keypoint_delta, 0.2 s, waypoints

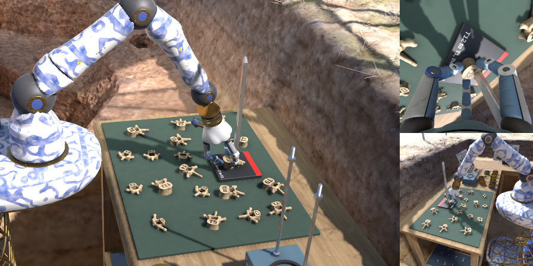R 142 1067 1615, 32 94 9, 91 -33 25, 33, tips 0 -15 146, 25 15 146, -25 15 146. Base. Camera 1110, 3 52 86, 100 -6 0

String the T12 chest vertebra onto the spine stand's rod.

R501500500493502498506497502t500495499i505503500m495503500 B500500500
